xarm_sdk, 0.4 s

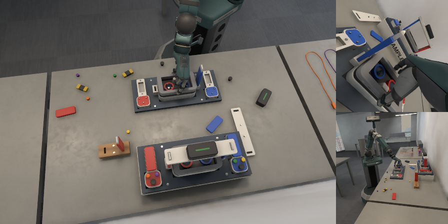R 475 346 80, 25 -12 -96, 51 86 2, 60, tips 14 -5 124, 15 96 126, 6 45 62. Base. Camera 806 657 826, -27 -28 -92, -77 64 3
arm.set_servo_cartesian([474.6, 346.2, 79.9, 178.6, 16.2, 149.2])
arm.set_gripper_position(531)
arm.move_thumb(13.6, -4.6, 123.9)
arm.move_index(14.6, 95.7, 125.6)
arm.move_middle(6.0, 45.0, 62.4)
base.move(0.0, 0.0, 0.0)

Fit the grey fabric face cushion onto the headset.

arm.set_servo_cartesian([474.2, 346.5, 81.2, 178.8, 15.9, 149.4])
arm.set_gripper_position(401)
arm.move_thumb(15.4, 20.5, 126.1)
arm.move_index(16.3, 73.7, 127.7)
arm.move_middle(6.0, 44.5, 63.1)
base.move(0.2, 0.0, 0.0)
